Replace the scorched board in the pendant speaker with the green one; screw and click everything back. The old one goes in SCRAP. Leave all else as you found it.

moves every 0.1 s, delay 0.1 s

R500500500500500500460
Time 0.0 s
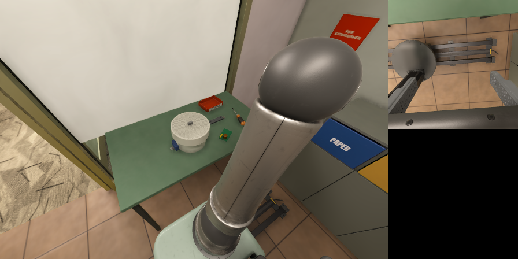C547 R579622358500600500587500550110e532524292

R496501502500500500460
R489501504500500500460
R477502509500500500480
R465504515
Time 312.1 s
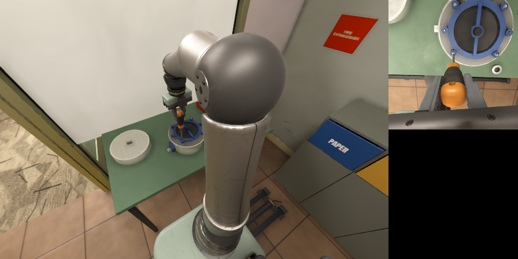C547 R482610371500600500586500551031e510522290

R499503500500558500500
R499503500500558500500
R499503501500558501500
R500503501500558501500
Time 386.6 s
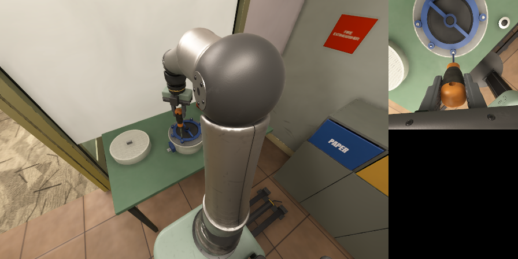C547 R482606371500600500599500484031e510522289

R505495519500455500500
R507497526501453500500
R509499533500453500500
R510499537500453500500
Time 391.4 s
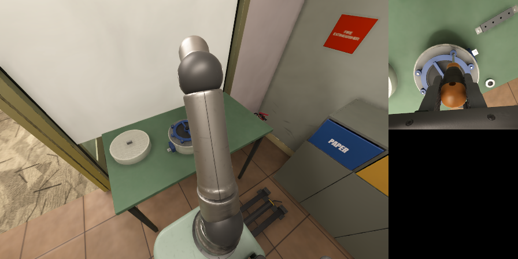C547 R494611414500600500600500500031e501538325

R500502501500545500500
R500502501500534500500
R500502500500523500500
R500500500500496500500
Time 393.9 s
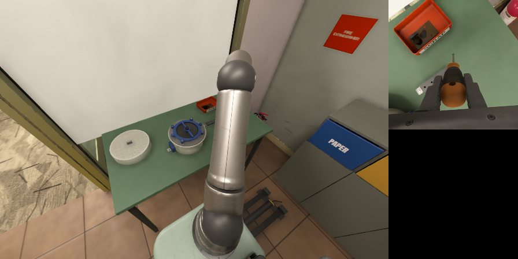C547 R557627445498592539600500503031e531551341

R542518522508489501500
R531519516506492501500
R520520510505495501500
R510520505503497500500
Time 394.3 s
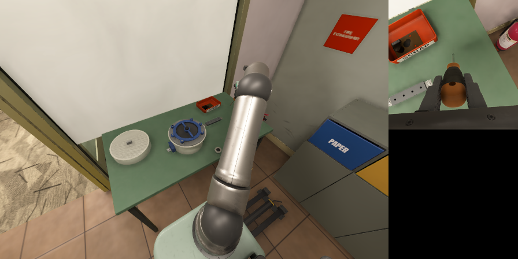C547 R572635453492588547599500517031e543559344

R505520503
R501519502
R500515500
R500509499
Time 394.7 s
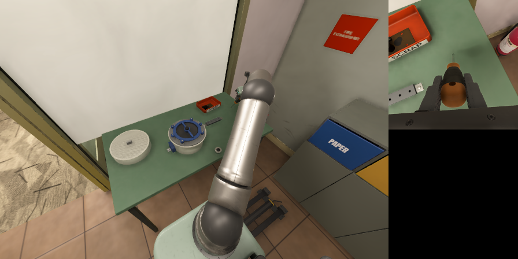C547 R575644455490587549598500520031e547564346

hold
hold
R500503495500500501507
R502507490
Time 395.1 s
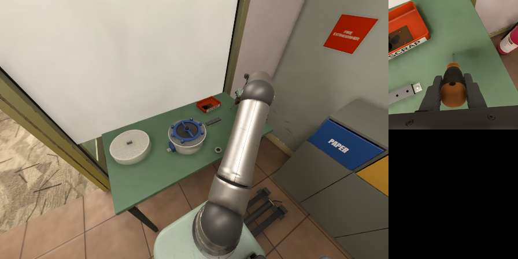C547 R575646455490587549598500520031e548565347

R504513482500500500500
R505522475
R506528473499500500507
R505530475499500500500
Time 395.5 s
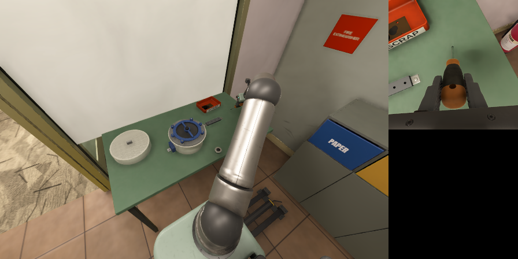C547 R576652447490586550598500520032e550561343

R504532478
R504533481
R503533485
R503531489
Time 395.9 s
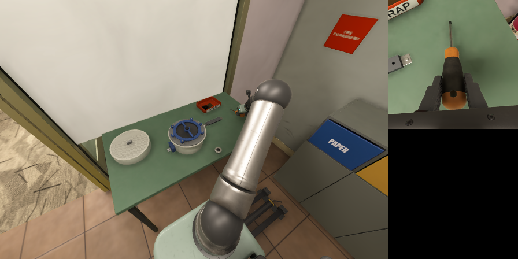C547 R578665438490586550598500520032e556562340

R502525493
R501519496
R500514497
R500511498499500500522
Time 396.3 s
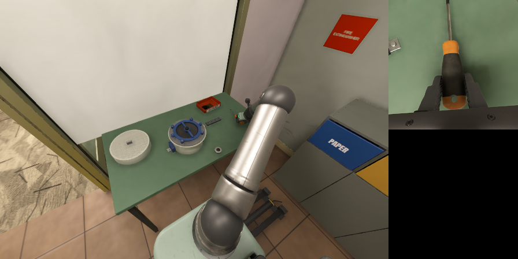C547 R579677434490586550598500520032e562567341

R500506499
hold
hold
hold
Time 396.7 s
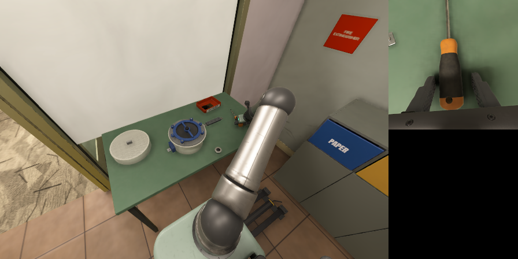C547 R579680433490587549598500520054e562568341

hold
R500492500
R500483500500500500506
R498472497498499499500
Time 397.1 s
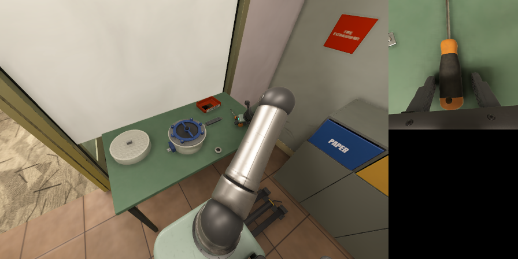C547 R579677434490587549598500520054e561566340

R495467493496497499500
R485472481493495498500
R476483467490494497500e470472491
R468493459489494497500e469473490
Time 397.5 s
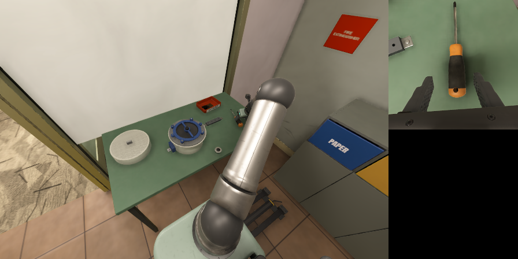C547 R574665427490590541597500525060e551555337

R466499455489494497500e472475489
R466502453489493497500e473478488
R465503453489493497500
R464503453489493496500
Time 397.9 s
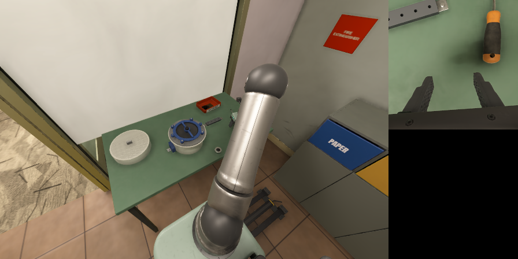C547 R562664410491596528594500533060e542546333

R465502454490493496500
R465502454490494496500
R466503454490494495500
R468509458490494495500
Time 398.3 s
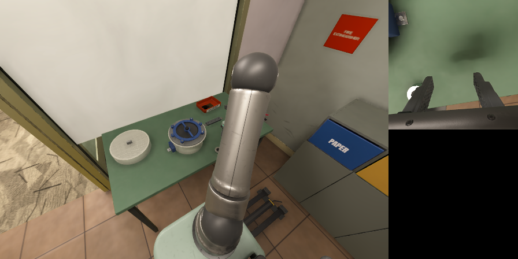C547 R546665390494599512591500542060e530538327

R472515463491494496500
R483518477494496498500
R493516490
R498510497
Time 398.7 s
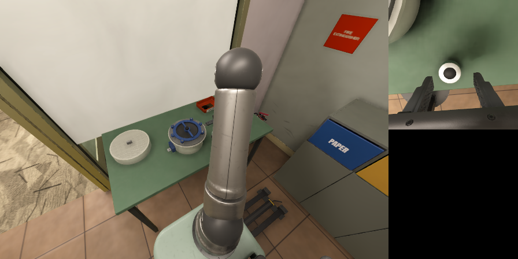C547 R535670375500600501587500549060e521537326

hold
hold
hold
R500504500
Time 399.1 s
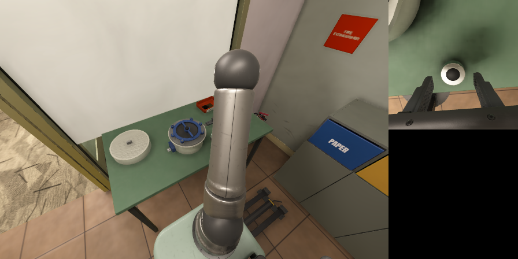C547 R534673374500600500587500549060e521538327

R500509500500500499500
R500514500
R500517500
R500515500
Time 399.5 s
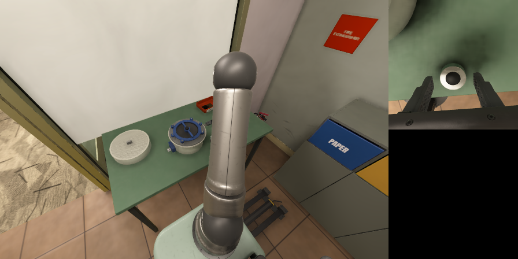C547 R534678374500600500587500549060e521541331

R500510500
R500505500
R500502500
hold
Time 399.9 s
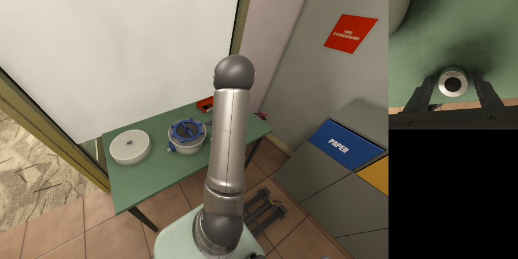C547 R534681374500600500587500549060e522543333

R499500500500500500460
R500500500500500500460
R500499500500500500460
R500499500500500500490
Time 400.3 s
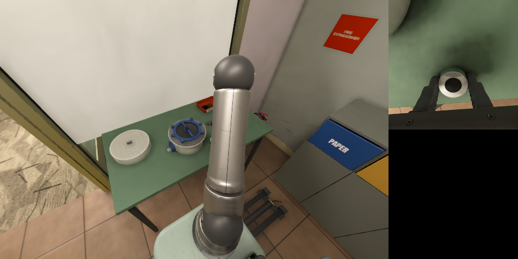C547 R534681374500600500587500549041e522543333

R500500500500500500490
R500500500500500500490
R500500500
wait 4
R500493500
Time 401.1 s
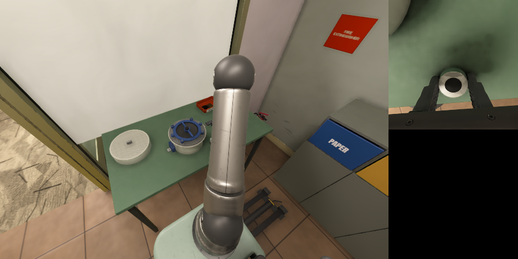C547 R534681374500600500587500549041e522543333

R500484500
R498471500
R496459501
R493452503
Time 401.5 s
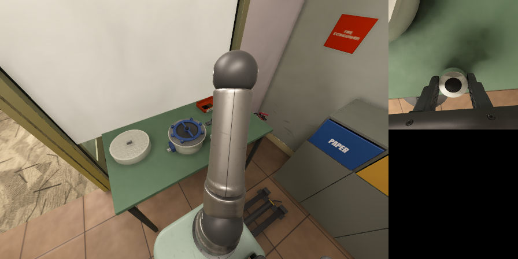C547 R534672374500600500587500549041e520538328

R489451505
R483452507
R478456508
R468467513
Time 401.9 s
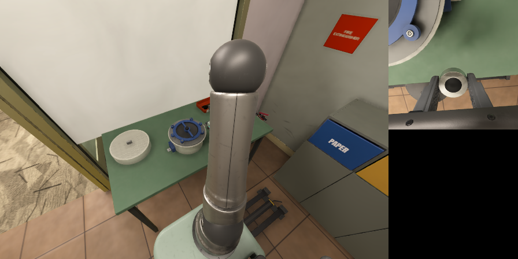C547 R528650377501600500587499549041e517530314

R459479516
R453487518
R452491519
R452494519
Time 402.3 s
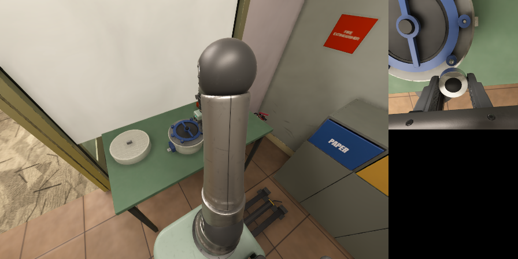C547 R510641384501600500587499549041e511529311

R453497518
R460505516
R469514512
R483517507
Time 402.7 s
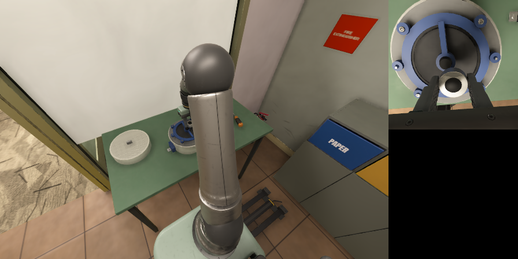C547 R489643392501600499587500549041e503533318

R494515502
R500509500
hold
hold
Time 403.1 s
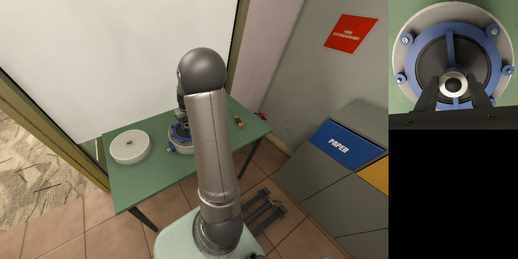C547 R488647393501600500587500549041e502535321

hold
R500504501
R500508501
R500509500
R500507500
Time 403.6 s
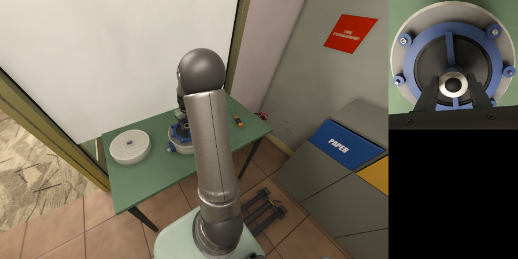C547 R488649393501600500587500549041e501536322

R500507500
R500510500
R500512500
R500514500
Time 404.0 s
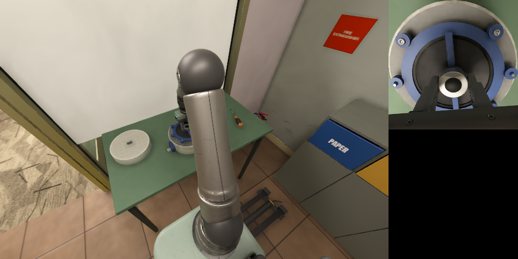C547 R488650393500600500587500549041e501536323

R500515500
hold
hold
hold
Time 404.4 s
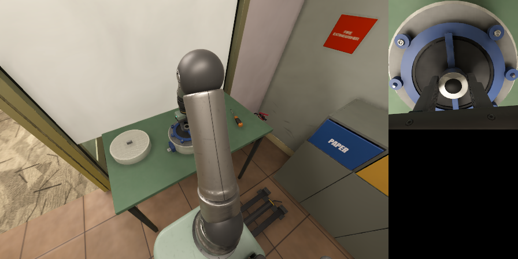C547 R488651394500600501587499549041e501536323

R500515499
R500517499
hold
hold
hold
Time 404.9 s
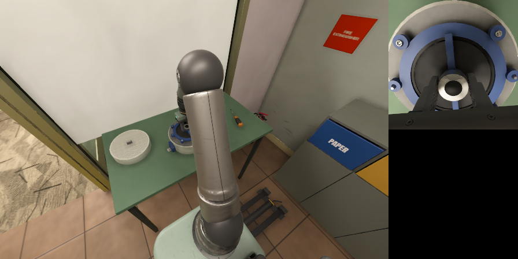C547 R488652394500600501587499549041e501537324

R500515499
R500516499
hold
hold
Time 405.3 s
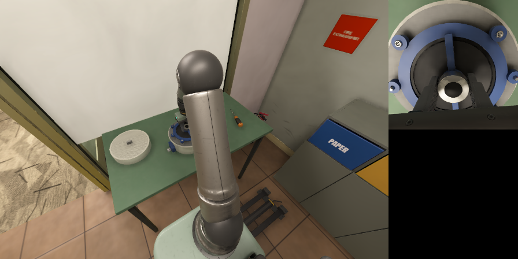C547 R488653394500600501587499549041e501537324

hold
R500506499
R500500500
R500499500
hold
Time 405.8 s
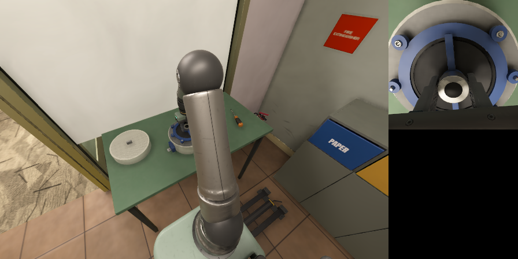C547 R488652393501600500587500549041e501537324

hold
R500500500500500501510
R500500500500500501509
hold
hold
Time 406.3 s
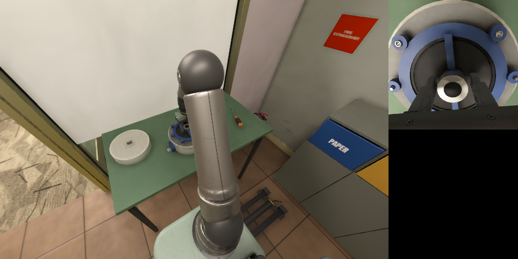C547 R488652393500600500587500549050e501537324

R500496500
R500490500
R500485499
R500483499
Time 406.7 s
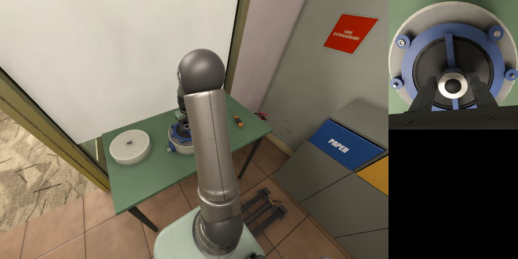C547 R488649393500600500587500549050e501536323

R501487499
R501494500
R500499500
hold
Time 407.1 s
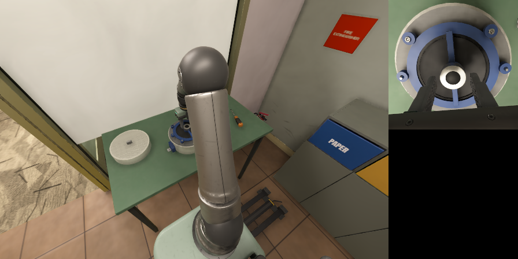C547 R488645393500600500587500549050e502534320

R500500500500500500476
hold
hold
hold
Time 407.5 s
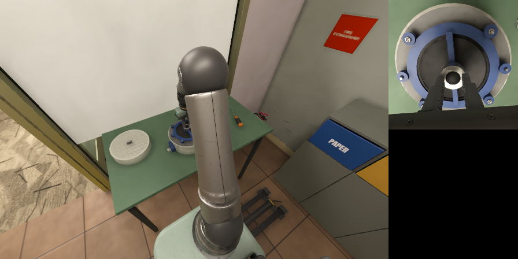C547 R488645393500600500587500549026e502534320

R500502500
R500505500
R500507500
R500508500
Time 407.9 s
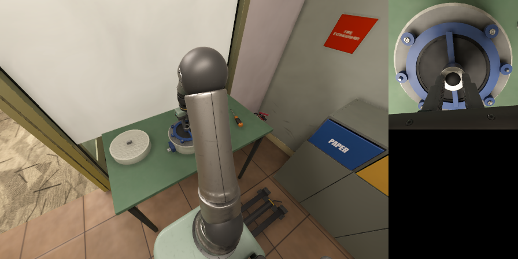C547 R488646393500600500587500549026e502535320

R500509500
R500512500
R500514500
hold
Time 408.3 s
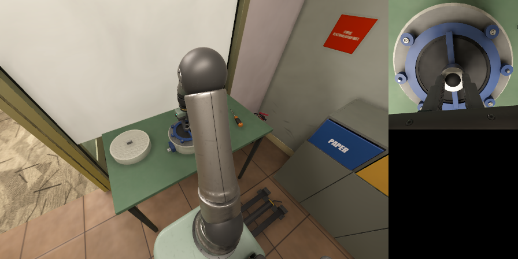C547 R488647393500600500587500549026e502535321

hold
R500509500
R500505500
R500501500
R500498500500500500526
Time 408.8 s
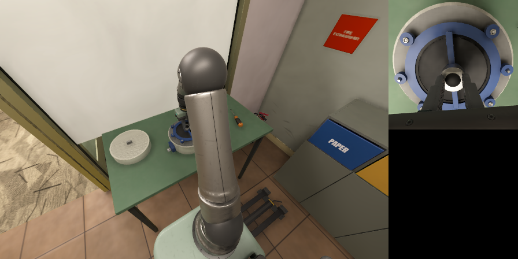C547 R488646393500600500587500549026e502535321

hold
R500498500
hold
R500500500
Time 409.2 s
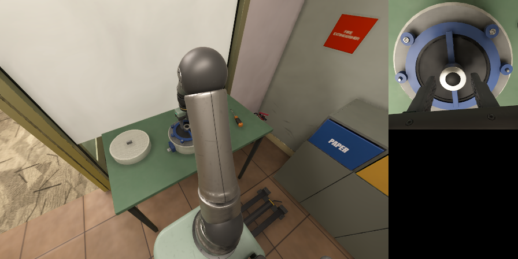C547 R488646393500600500587500549052e502535320

R500504500
R500508500
R500509500
R500508500
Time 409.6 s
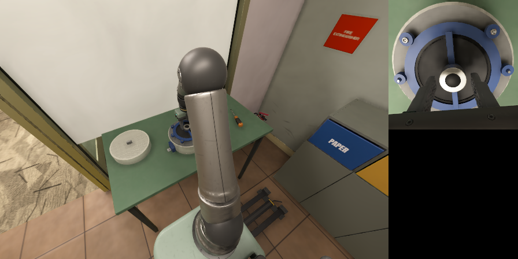C547 R488648393500600500587500549052e502535322

R499505500
hold
hold
R501500500500500500460
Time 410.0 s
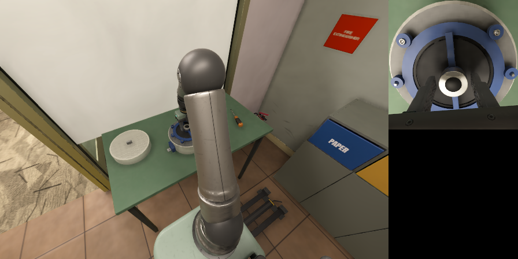C547 R488650393500600500587500549052e501536322

R501500500500500500460
R500500500500500500460
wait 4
R500499500
hold
hold
R500498500500500500519
hold
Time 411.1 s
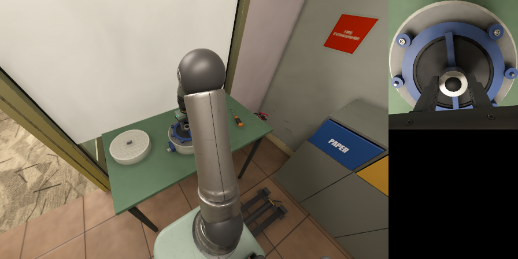C547 R488650393500600500587500549041e502536322

hold
hold
R500497500
R500490500
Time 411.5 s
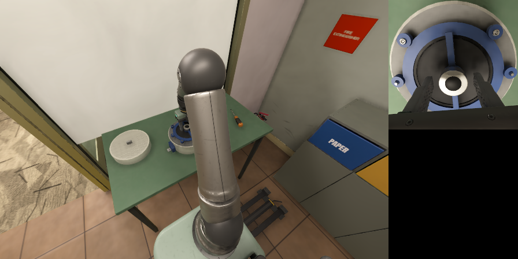C547 R488649393500600500587500549060e502536322

R496482499500500500490
R488476498
R475479496
R460489494
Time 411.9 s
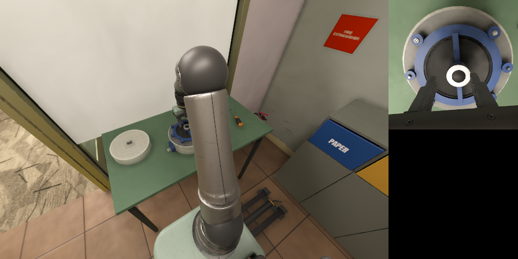C547 R484641392500600500587500549050e502534318

R451499493
R447504492
R447505492
R448506492
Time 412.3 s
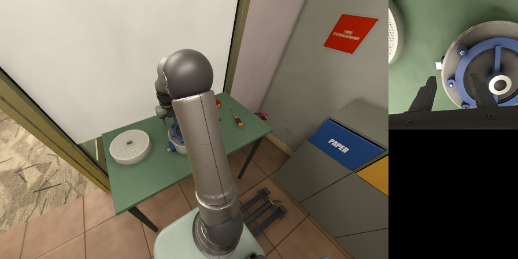C547 R463640389500600500587500549050e495535318

R448508492
R448512492
R449516492
R451518493
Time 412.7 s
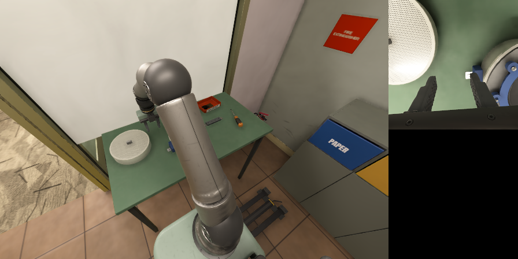C547 R437645385500600499587500549050e481542321

R451519493
R450519493
R452518493
R455518493
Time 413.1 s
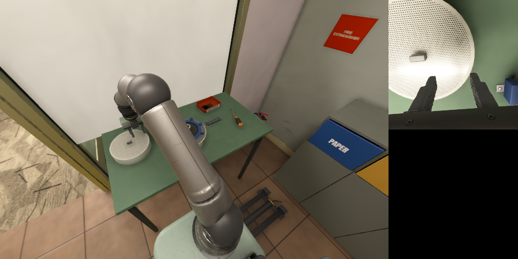C547 R415654382500600500587500549050e468551323

R463515494
R474510496
R486505498
R495502499
